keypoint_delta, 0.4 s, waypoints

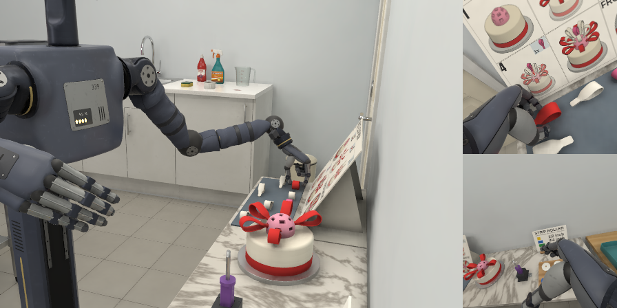R -205 225 546, 44 64 63, 82 0 -57, 96, tips 15 -12 123, 21 106 124, 4 106 125, -13 107 122, -28 104 102. L 248 522 1402, -5 98 -17, -96 0 27, 19, tips 15 -23 124, 15 -70 125, 6 -44 74, -10 -40 66, -21 -39 60. Base. Camera 545, 1 29 96, 100 -2 0

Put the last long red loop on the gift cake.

R500500501t500500500i500500500m500500500r500500500 L499500499508500501496500504t500497500i500503500m500500500r500500500l500500500 B500500500
